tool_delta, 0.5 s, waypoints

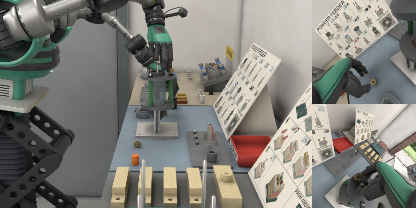R 28 253 1405, -1 100 1, 23 1 -97, 23, tips 18 27 125, 23 66 125, 6 65 125, -10 40 66, -22 39 60. L 33 399 1584, 1 100 1, -100 1 2, 28, tips 15 -25 124, 23 -68 125, 6 -69 125, -10 -40 66, -21 -39 59. Base. Camera 475, 0 26 97, 100 -1 0

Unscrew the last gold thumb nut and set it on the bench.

R510526502500499500498t496501500i500499500m500500500r500500500l501500500 L500498500500500500501t500500500i500500500m500500500r500500500l500500500 B500500500
